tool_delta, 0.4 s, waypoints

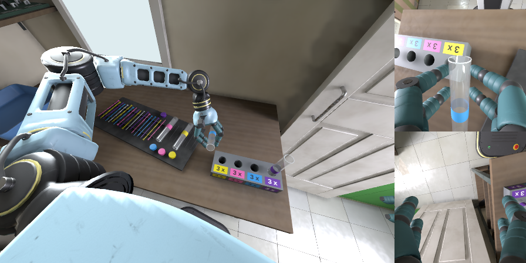R 466 315 5, 0 100 0, -90 0 44, 112, tips 19 -66 131, 19 66 131, -19 66 131, -19 -66 131. L 51 427 269, 24 86 -45, -95 30 5, 23, tips 19 19 130, 19 -20 131, -19 -20 131, -19 19 130. Base. Head 26 53. Camera 566, 0 80 59, 100 0 0

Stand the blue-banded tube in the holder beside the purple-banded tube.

R500500500500500500500 L538388499531560460486t500485494i500525490m500524490r500478490 B500500500
